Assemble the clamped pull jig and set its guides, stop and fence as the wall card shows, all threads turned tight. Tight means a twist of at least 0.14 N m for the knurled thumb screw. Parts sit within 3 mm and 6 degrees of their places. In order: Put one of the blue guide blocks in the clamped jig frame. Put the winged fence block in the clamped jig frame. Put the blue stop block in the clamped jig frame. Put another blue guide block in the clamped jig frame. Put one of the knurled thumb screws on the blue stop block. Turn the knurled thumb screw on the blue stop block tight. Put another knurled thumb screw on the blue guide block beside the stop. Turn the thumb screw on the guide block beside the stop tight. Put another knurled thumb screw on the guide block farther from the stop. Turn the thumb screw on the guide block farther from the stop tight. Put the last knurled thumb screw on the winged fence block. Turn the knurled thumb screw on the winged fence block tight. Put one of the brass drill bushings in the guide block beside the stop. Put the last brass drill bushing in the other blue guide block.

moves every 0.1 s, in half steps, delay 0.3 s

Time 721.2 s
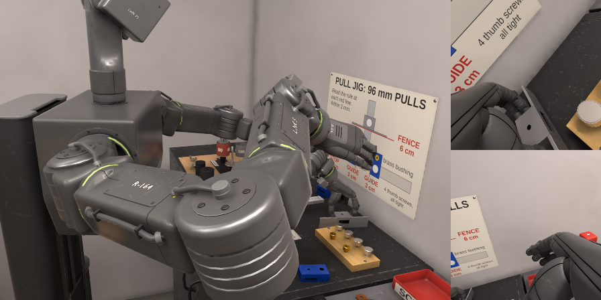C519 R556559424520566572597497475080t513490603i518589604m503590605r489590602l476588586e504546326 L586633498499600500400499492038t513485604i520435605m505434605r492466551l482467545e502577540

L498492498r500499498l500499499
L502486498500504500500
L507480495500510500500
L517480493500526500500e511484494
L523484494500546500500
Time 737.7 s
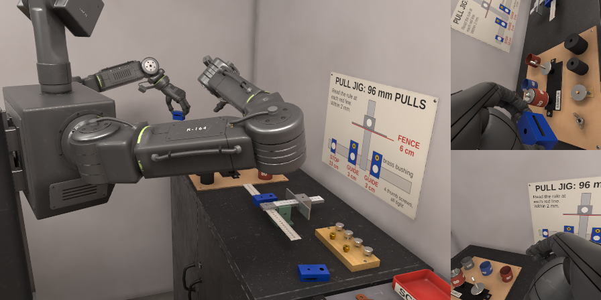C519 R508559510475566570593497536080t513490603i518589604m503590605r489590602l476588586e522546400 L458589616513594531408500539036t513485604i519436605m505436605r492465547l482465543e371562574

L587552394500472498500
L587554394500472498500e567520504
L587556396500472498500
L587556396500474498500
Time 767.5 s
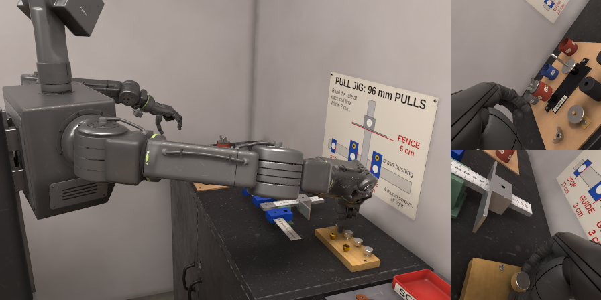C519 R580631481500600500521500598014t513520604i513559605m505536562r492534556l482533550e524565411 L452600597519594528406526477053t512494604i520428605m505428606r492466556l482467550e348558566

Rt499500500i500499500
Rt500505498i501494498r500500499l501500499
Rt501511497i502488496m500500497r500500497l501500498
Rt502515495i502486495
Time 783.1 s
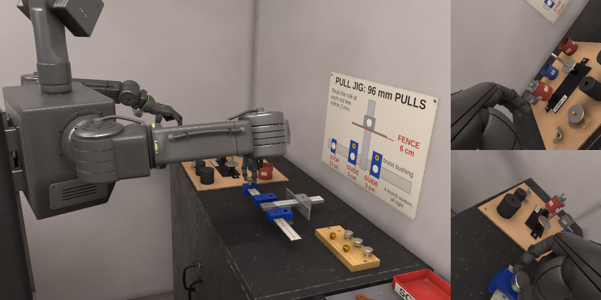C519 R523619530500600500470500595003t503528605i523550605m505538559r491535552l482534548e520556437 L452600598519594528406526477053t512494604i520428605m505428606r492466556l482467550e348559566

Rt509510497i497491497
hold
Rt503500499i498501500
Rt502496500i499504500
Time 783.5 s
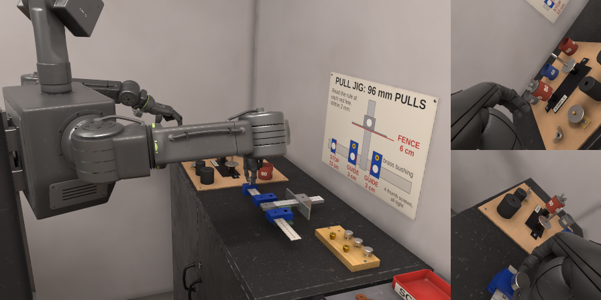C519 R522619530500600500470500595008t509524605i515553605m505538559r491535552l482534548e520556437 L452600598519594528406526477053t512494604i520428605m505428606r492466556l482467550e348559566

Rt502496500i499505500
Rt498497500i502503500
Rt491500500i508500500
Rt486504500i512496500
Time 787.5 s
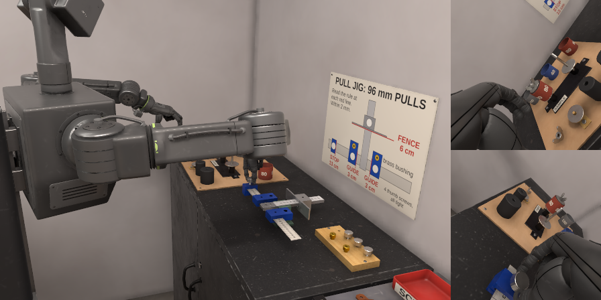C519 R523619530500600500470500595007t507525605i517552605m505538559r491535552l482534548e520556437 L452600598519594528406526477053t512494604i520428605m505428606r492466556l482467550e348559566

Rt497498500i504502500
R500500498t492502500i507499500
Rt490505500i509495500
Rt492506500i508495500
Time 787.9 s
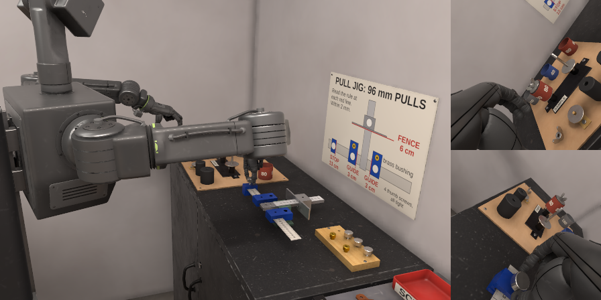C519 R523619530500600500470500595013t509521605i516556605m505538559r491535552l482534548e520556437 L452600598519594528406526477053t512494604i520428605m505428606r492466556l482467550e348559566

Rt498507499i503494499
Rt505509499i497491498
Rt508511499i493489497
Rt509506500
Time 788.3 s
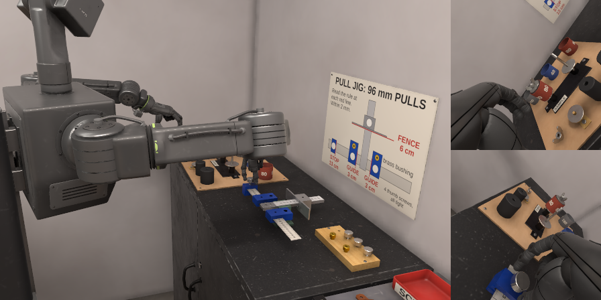C519 R523619530500600500470500595009t500524605i526553605m505538559r491535552l482534548e520556437 L452600598519594528406526477053t512494604i520428605m505428606r492466556l482467550e348559566

Ri496493498
Ri497493498
hold
Rt507507499
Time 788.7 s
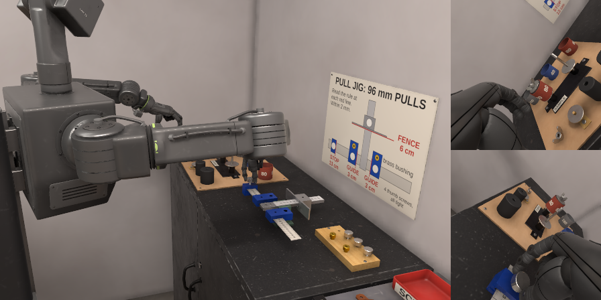C519 R523619530500600500470500595001t501529604i523549605m505538559r491535552l482534548e520556437 L452600598519594528406526477053t512494604i520428605m505428606r492466556l482467550e348559566

Ri496493497
Rt508507499
hold
hold
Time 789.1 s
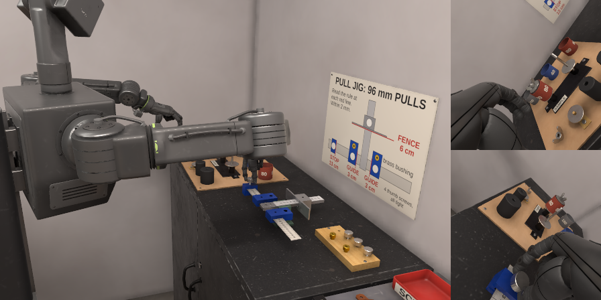C519 R523619530500600500470500595003t503528605i523549605m505538559r491535552l482534548e520556437 L452600598519594528406526477053t512494604i520428605m505428606r492466556l482467550e348559566

Rt505509498i498491497
Rt502505499i500496498
Rt498499499i502502499
Rt497497500i503504500
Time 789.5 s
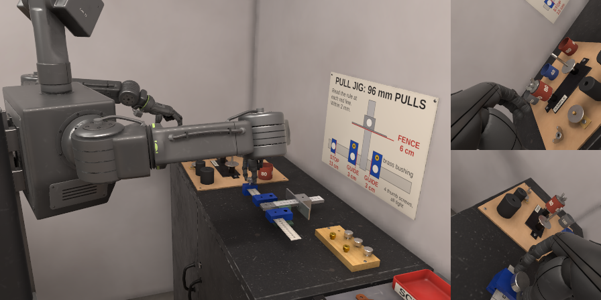C519 R523619530500600500470500595004t504527605i521550605m505538559r491535552l482534548e520556437 L452600598519594528406526477053t512494604i520428605m505428606r492466556l482467550e348559566

Rt500495500i500505500
Rt504495500i495505500
Rt509495500i491504500
Rt510497500i491503500
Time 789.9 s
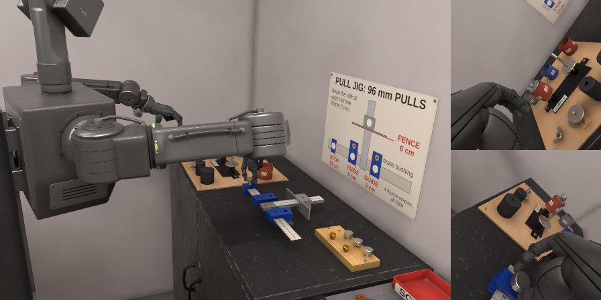C519 R523619530500600500470500595006t502526604i523552605m505538559r491535552l482534548e520556437 L452600598519594528406526477053t512494604i520428605m505428606r492466556l482467550e348559566

Rt499500500i501500500
Rt502500500i498501500m500499503r500499502l500499501
Rt502500500i497501501r500499503l500500501
Rr500499503l500500501
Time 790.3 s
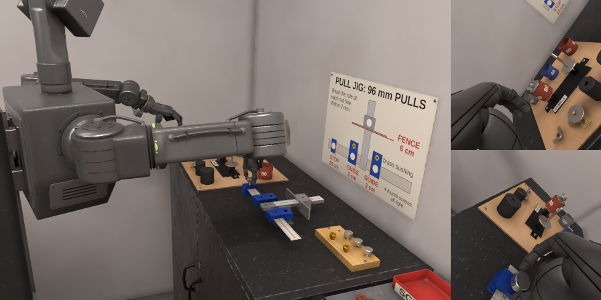C519 R523619530500600500470500595014t510520605i516558605m505538559r491535552l482534548e520556437 L452600598519594528406526477053t512494604i520428605m505428606r492466556l482467550e348559566

R497498496t502499500i498500500m500500501l500500501
hold
hold
hold
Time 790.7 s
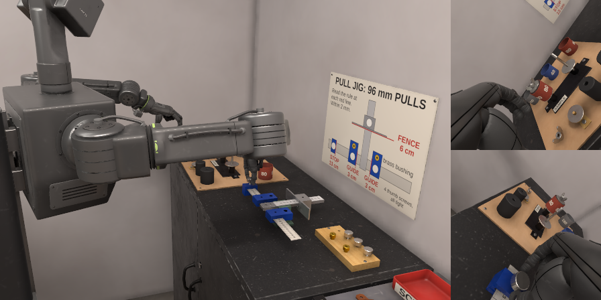C519 R523619530500600500470500595014t511521605i513559606m505537562r492534555l482534549e520556437 L452600598519594528406526477053t512494604i520428605m505428606r492466556l482467550e348559566

Rt501503500i500498500l500499501
Rt500506500i500495500
Rt500506500
Rt500505500i500495500
Rt500503499i500497499
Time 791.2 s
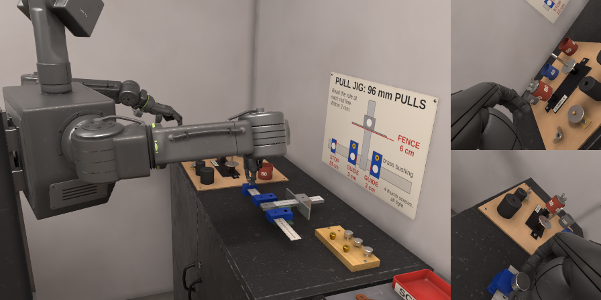C519 R522619530500600500470500595013t513521605i513558605m505537562r492534556l482533550e520556437 L452600598519594528406526477053t512494604i520428605m505428606r492466556l482467550e348559566

Rt501507498i501493498m500500499r500500499l501501498
Rt501510497i502491497m500500497r500500497
hold
Ri501491498m500500497l501500498
Rm500500497r500500498
Rr500500498l500500498
hold
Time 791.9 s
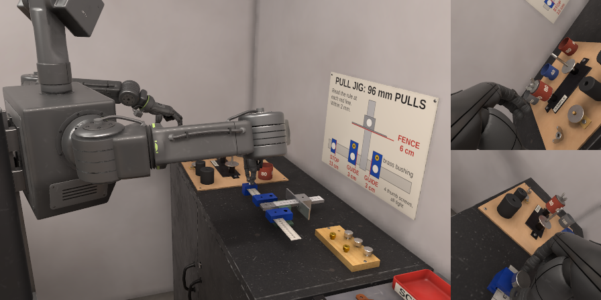C519 R522619530500600500470500595008t513525605i513555605m506537560r492534553l482533548e520556437 L452600598519594528406526477053t512494604i520428605m505428606r492466556l482467550e348559566

Rm500500497r500500498l500500498
hold
hold
Rm500501498r500501498l500501498
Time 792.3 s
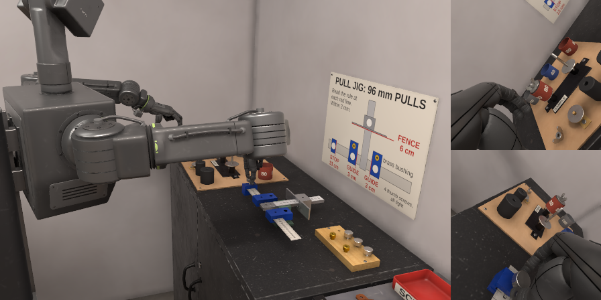C519 R522619530500600500470500595008t512525604i513555605m506537557r492534551l482533546e520556437 L452600598519594528406526477053t512494604i520428605m505428606r492466556l482467550e348559566

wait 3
Rr500501499l500501499
hold
hold
Rt501506498i501494498m500500501r500499501l500499501
Rt500497500i500503500m500500502r500499502l500499502
Rt499495500i501505500r500499503
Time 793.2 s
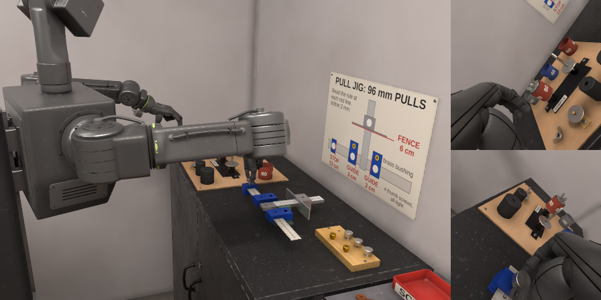C519 R522619530500600500470500595009t512525604i513555605m506538553r492535548l482535543e520556437 L452600598519594528406526477053t512494604i520428605m505428606r492466556l482467550e348559566

Rt495497500i505503500m500500502l501500502
Rt490501500i510500500m500500502r500500502
Rt487505500i512495500
Rt490507500i509493500m500500502r500500501l500500501
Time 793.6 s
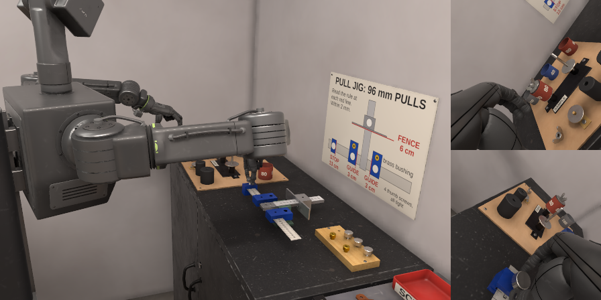C519 R522619530500600500470500595014t512521604i513558605m506538555r492534550l482534545e520556437 L452600598519594528406526477053t512494604i520428605m505428606r492466556l482467550e348559566

Rt497508500i503493500r500500501
Rt505510499i497491498
Rt509511499i494489497r500500501
Rt509506500i495493498l500500501
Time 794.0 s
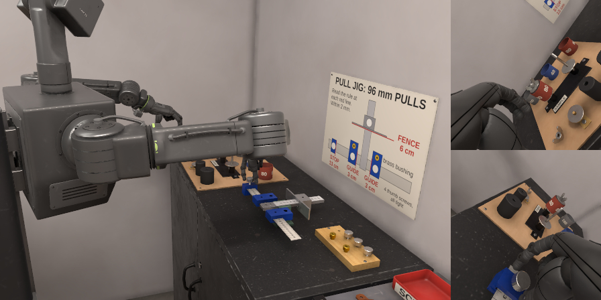C519 R522619530500600500470500595007t498526605i526553606m506538557r492534551l482534546e520556437 L452600598519594528406526477053t512494604i520428605m505428606r492466556l482467550e348559566

Rm500500501
Rt509505499i496494498
Rt509506498i495494497
Rt510506498i494494497r500500501
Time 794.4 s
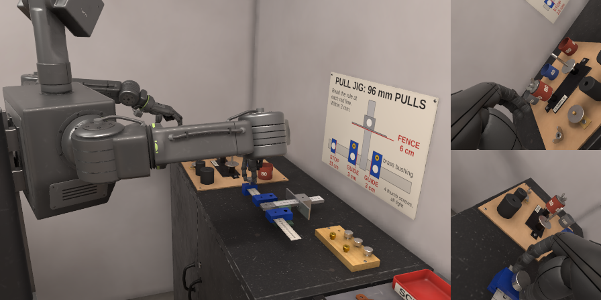C519 R522619530500600500470500595001t502530605i523550605m506538558r492534552l482534547e520556437 L452600598519594528406526477053t512494604i520428605m505428606r492466556l482467550e348559566

Rt510507497i494493497
Rt511508497i495492497
Ri496491497
Rt509511497
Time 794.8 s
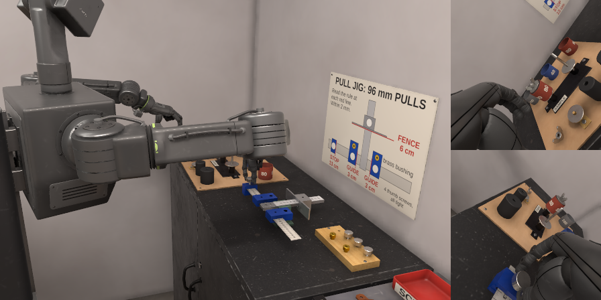C519 R522619530500600500470500595005t505527605i519553605m506538559r492534553l482534547e520556437 L452600598519594528406526477053t512494605i520428605m505428606r492466556l482467550e348559566

Rt504500500i498501500
Rt502497500i499504501
Rt502496500i499505500
Rt498497500i502504500
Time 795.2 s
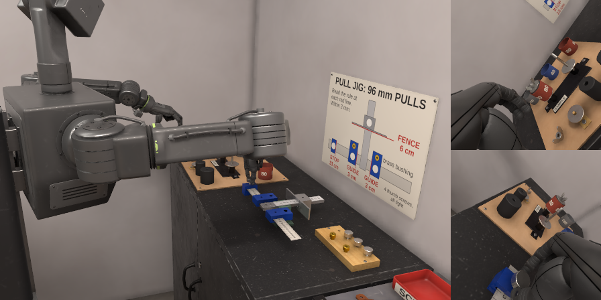C519 R523619530500600500470500595008t512525605i513554605m506538559r492534553l482534547e520556437 L452600598519594528406526477053t512494604i520428605m505428606r492466556l482467550e348559566

Rt492499500i508501500
Rt487503500i513496500
Rt487507500i512493500
Rt493508499i506493499
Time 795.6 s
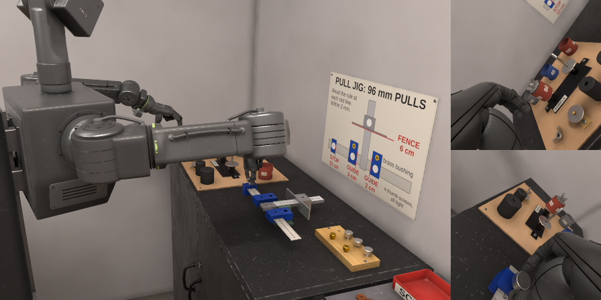C519 R522619530500600500470500595015t512521605i513559606m506538559r492534553l482534547e520556437 L451600598519594528406526477053t512494604i520428605m505428606r492466556l482467550e348559566

Rt501510499i499492498
Rt508511499i495490498
Rt508510499i494490498
Rt509505500i496493499
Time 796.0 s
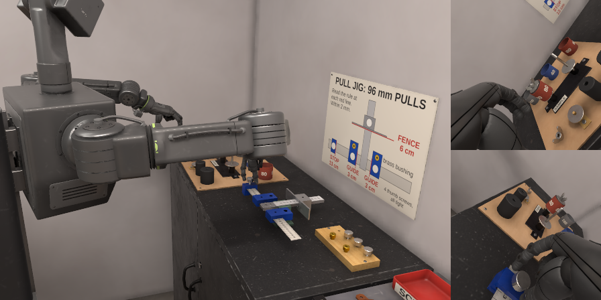C519 R522619530500600500470500595004t498528605i526552605m506538559r492534553l482534547e520556437 L452600598519594528406526477053t512494604i520428605m505428606r492466556l482467550e348559566

Ri496494498
R499500496t509505499i495494497
Rt510506498i494494497
Rt511507498
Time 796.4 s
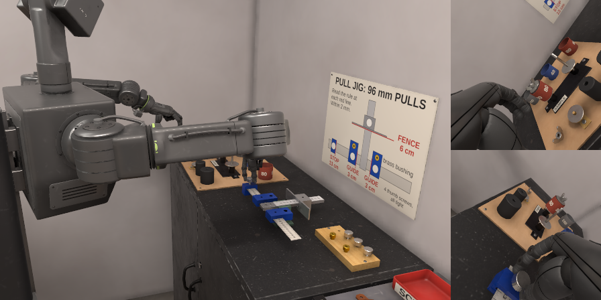C519 R522619530500600500470500595001t502530605i523550606m506538559r492534553l482534547e520556437 L451600598519594528406526477053t512494604i520428605m505428606r492466556l482467550e348559566

Rt511508497i495493497
Rt510509497i495492497
Rt510510497
hold
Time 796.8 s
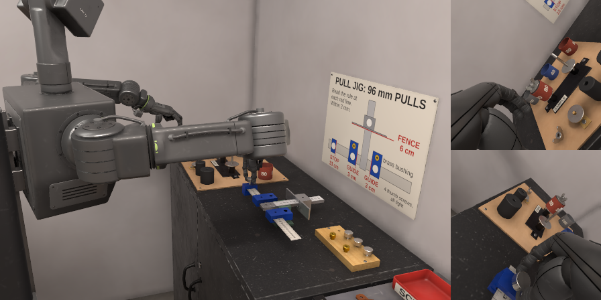C519 R522619530500600500470500595006t506526605i518553606m506538559r492534553l482534547e520556437 L452600598519594528406526477053t512494604i520428605m505428606r492466556l482467550e348559566

Rt503498500i499503500
Rt502495499i499505500
Rt500496500i500505500
Rt494498500i505502500
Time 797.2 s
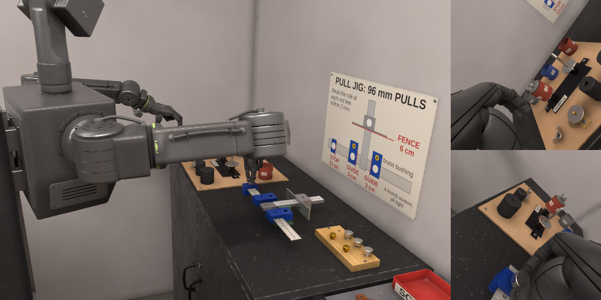C519 R523619530500600500470500595008t512525605i513554605m506538559r492534553l482534547e520556437 L452600598519594528406526477053t512494604i520428605m505428606r492466556l482467550e348559566

Rt488502500i511498500
Rt486506500i513494500
Rt491507500i509493500
Rt498509499i502492499
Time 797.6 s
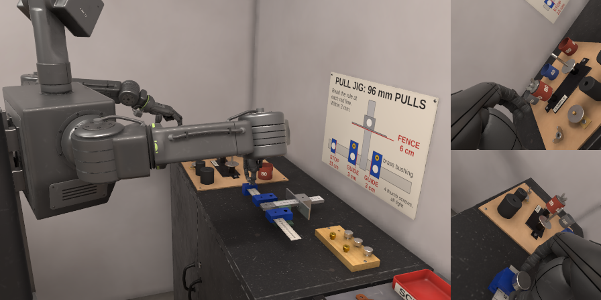C519 R522619530500600500470500595015t512521605i514559605m506538559r492534553l482534547e520556437 L451600598519594528406526477053t512494604i520428605m505428606r492466556l482467550e348559566

Rt506510499i496490498
Rt509511499i494489497
Rt509506500i496493498
Ri496494498
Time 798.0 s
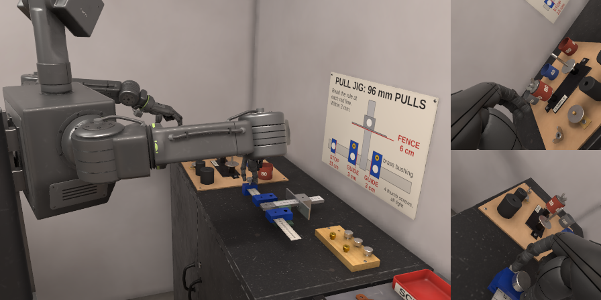C519 R522619530500600500470500595002t499529605i525550605m506538559r492534553l482534547e520556437 L452600598519594528406526477053t512494604i520428605m505428606r492466556l482467550e348559566

Rt509505499i495494498
Rt510506498i495494497
Rt511506498i495494497
Rt511507497i495493497
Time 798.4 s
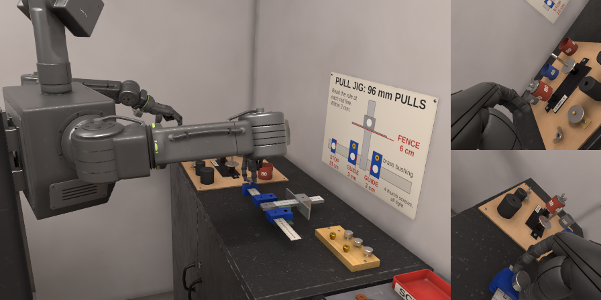C519 R522619530500600500470500595001t502530605i523550605m506538559r492534553l482534547e520556437 L452600598519594528406526477053t512494604i520428605m505428606r492466556l482467550e348559566

Ri495492497
Rt510510497i496491497
hold
Rt504499500i498502500
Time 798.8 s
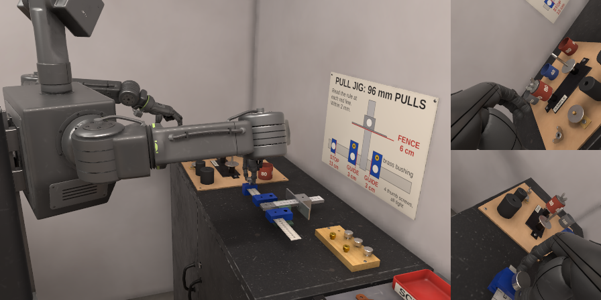C519 R522619530500600500470500595007t507526605i517553605m506538559r492534553l482534547e520556437 L452600598519594528406526477053t512494604i520428605m505428606r492466556l482467550e348559566

Rt503496500i499505500
Rt502496500i499505500
Rt497497500i503503500
Rt490500500i509500500
